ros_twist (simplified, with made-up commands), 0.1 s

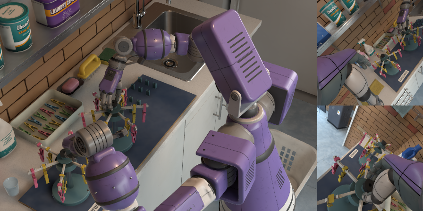R 530 -42 227, 0 0 -100, 2 100 0, 37, tips 15 21 124, 23 73 125, 6 73 125, -10 40 66. L 329 399 449, 0 0 -100, -92 39 0, 90, tips 15 6 124, 23 -99 125, 6 -99 125, -10 -40 66. Base. Camera -263 1072 1477, 35 -65 -68, -88 -48 1

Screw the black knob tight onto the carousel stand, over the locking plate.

right_twist: {linear: {x: 0.008, y: -0.005, z: 0.000}, angular: {x: 0.01, y: 0.04, z: -0.04}}
right_gripper: {position: 0.029}
right_thumb: {thumb_x: 0.000, thumb_y: 0.000, thumb_z: 0.000}
right_index: {index_x: 0.000, index_y: -0.017, index_z: 0.000}
right_middle: {middle_x: 0.000, middle_y: 0.000, middle_z: 0.000}
right_ring: {ring_x: 0.000, ring_y: 0.000, ring_z: 0.000}
left_twist: {linear: {x: 0.000, y: 0.000, z: 0.000}, angular: {x: 0.00, y: 0.00, z: 0.00}}
left_gripper: {position: 0.090}
left_thumb: {thumb_x: 0.000, thumb_y: 0.000, thumb_z: 0.000}
left_index: {index_x: 0.000, index_y: 0.000, index_z: 0.000}
left_middle: {middle_x: 0.000, middle_y: 0.000, middle_z: 0.000}
left_ring: {ring_x: 0.000, ring_y: 0.000, ring_z: 0.000}
cmd_vel: {linear: {x: 0.000, y: 0.000}, angular: {z: 0.00}}
